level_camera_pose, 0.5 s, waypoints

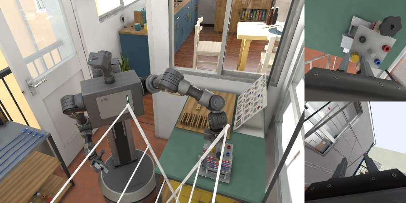R -369 1077 798, 45 -55 -70, -73 -68 7, 50. L 272 908 781, 0 100 0, 96 0 -27, 32. Base. Camera 1862, -4 59 80, 100 6 0
R408769450545445430427432507050 L568727445500600500596500473032 B500500500

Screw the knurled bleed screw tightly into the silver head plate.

L568727445500600500591500458000
